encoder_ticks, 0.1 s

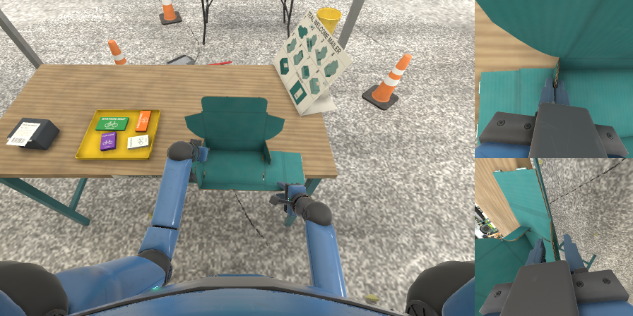R joints 0 -21 115 19 -53 80, 455 -160 840, 66 25 -70, -73 2 -68, 34. L joints -7 8 93 3 -66 -7, 613 140 853, 57 -12 -81, -22 -98 -1, 6. Torso joints 697. Base. Head 0 57. Camera 100 0 1609, 54 0 -84, 0 -100 0
2049,1813,3361,2259,1447,2957,34,1971,2142,3107,2088,1302,1974,6,697,0,0,2048,2047,2701

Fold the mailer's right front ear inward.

2047,1817,3355,2257,1450,2958,0,1971,2142,3105,2088,1306,1973,0,697,0,0,2048,2047,2701
